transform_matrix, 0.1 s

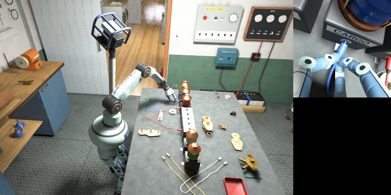R 511 439 45, 60 -10 -80, -16 -99 1, 4, tips 0 -14 146, -4 1 145, -12 1 151. Base. Camera 351 -1206 1196, -7 82 -57, 100 9 1
matrix: 0.787 -0.157 0.597 0.511 -0.121 -0.988 -0.099 0.439 0.605 0.006 -0.796 0.045; gripper: 0.004; thumb: 0.000 -0.014 0.146; index: -0.004 0.001 0.145; middle: -0.012 0.001 0.151
base: 0.000 0.000 0.000

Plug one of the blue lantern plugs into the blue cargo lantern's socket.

matrix: 0.781 -0.170 0.601 0.527 -0.132 -0.985 -0.107 0.434 0.610 0.005 -0.792 0.044; gripper: 0.016; thumb: 0.000 0.001 0.138; index: -0.020 -0.012 0.131; middle: 0.020 -0.012 0.130
base: 0.000 0.000 -0.001
